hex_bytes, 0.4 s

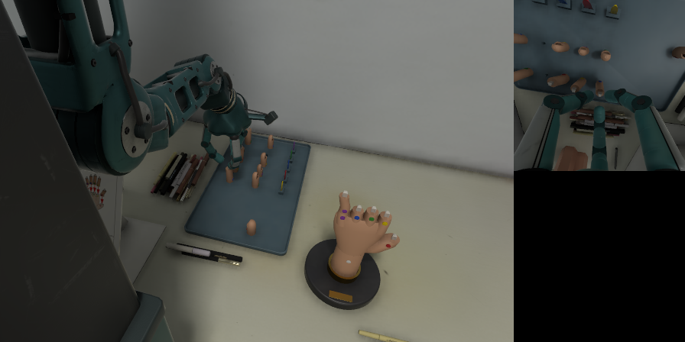R -51 475 567, 0 100 4, -58 3 -82, 21, tips 0 -19 152, 16 9 153, -16 9 152. Base. Camera 553, 2 67 74, 100 -3 0

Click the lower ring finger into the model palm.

8027FD8387FA8047EED708007EE80081680C7FF7F080D7FF800800800
